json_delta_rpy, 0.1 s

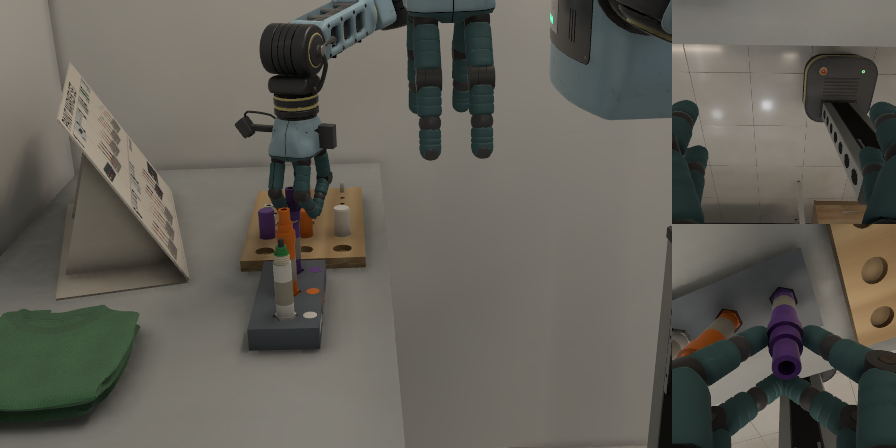R 444 -113 128, 0 0 -100, -36 -93 0, 19, tips 19 -16 130, 19 18 130, -19 4 126, -19 -6 126. L 292 361 377, 0 0 -100, 0 -100 0, 112, tips 19 66 131, 19 -66 131, -19 -66 131, -19 66 131. Base. Camera 362 1048 560, 3 -93 -37, -100 -2 -4

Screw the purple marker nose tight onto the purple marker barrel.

{"right": {"position": {"x": 3.4, "y": 3.1, "z": -0.2}, "rotation": {"roll": 0.0, "pitch": 0.0, "yaw": -12.5}, "grip": 0.03}}
